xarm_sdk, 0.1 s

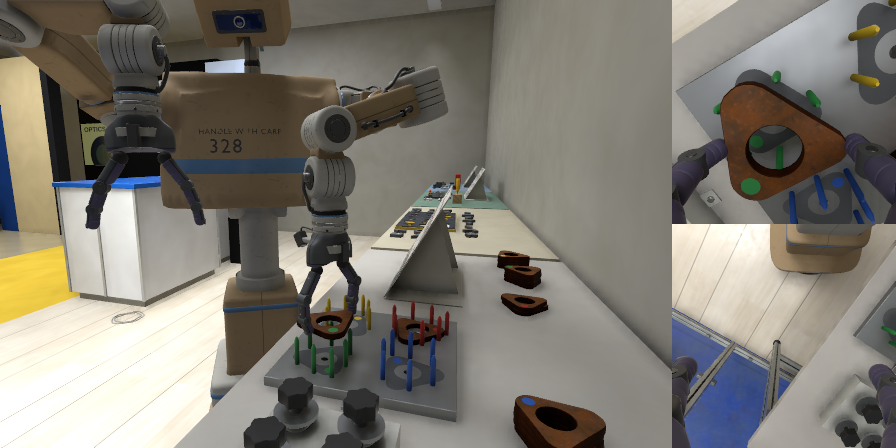R 375 -165 267, 0 0 -100, 0 100 0, 126, tips 0 -74 146, 0 74 147. L 386 110 89, -1 0 -100, -56 83 1, 87, tips 0 53 146, 0 -50 147. Base. Camera 984 -7 352, -96 21 -17, 21 98 0
right.set_servo_cartesian([375.4, -164.8, 266.6, -180.0, -0.1, 180.0])
right.set_gripper_position(850)
right.move_thumb(0.0, -74.4, 146.1)
right.move_index(0.0, 73.7, 146.7)
left.set_servo_cartesian([386.0, 110.4, 89.4, 179.6, -0.1, -145.7])
left.set_gripper_position(584)
left.move_thumb(0.0, 53.4, 146.2)
left.move_index(0.0, -49.8, 146.7)
base.move(0.0, 0.0, 0.0)

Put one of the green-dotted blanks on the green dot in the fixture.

right.set_servo_cartesian([375.5, -164.5, 266.6, -180.0, -0.1, 180.0])
right.move_index(0.0, 73.6, 146.8)
left.set_servo_cartesian([385.1, 102.3, 89.3, 180.1, 0.3, -144.3])
left.set_gripper_position(483)
left.move_thumb(0.0, 33.2, 145.4)
left.move_index(0.0, -19.2, 143.4)
base.move(0.0, 0.1, 0.0)
